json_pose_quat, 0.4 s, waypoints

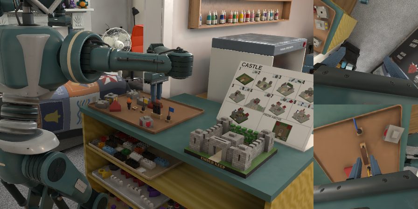R 376 -348 901, 0 -1 -100, -94 35 0, 24. L 478 233 1102, 0 0 -100, 0 100 0, 110. Base. Camera -820 -830 1322, 88 35 -33, 38 -93 2
{"right": {"position": [0.376, -0.348, 0.901], "rotation": [0.001, 0.569, -0.822, 0.002], "gripper": 0.024}, "left": {"position": [0.478, 0.233, 1.102], "rotation": [0.000, 0.000, -1.000, 0.000], "gripper": 0.110}, "base": [0.000, 0.000, 0.000]}

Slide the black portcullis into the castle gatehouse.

{"right": {"position": [0.377, -0.351, 0.881], "rotation": [-0.002, 0.563, -0.826, 0.000]}}
